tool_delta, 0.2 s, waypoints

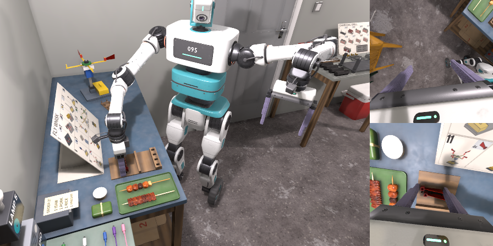R -248 848 771, 0 100 0, -33 0 94, 80. L 385 546 723, 0 100 0, -89 0 45, 128. Base. Camera 871, 3 60 80, 100 -5 0

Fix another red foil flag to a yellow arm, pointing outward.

R500500500500500500497 L500500500
